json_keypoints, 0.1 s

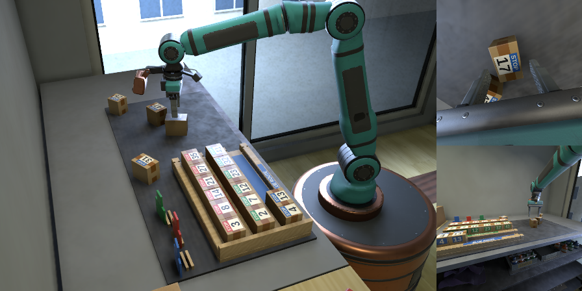R 761 -6 108, 0 1 -100, 7 100 1, 66. Camera 677 1324 852, -4 -83 -56, -100 5 0
{"arm": {"points": [761.6, -7.4, 227.9, 758.3, -49.5, 107.6, 763.9, 36.7, 108.2]}}

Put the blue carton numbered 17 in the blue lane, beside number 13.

{"arm": {"points": [763.9, -9.7, 223.2, 760.7, -52.6, 103.1, 766.2, 33.6, 103.3]}}
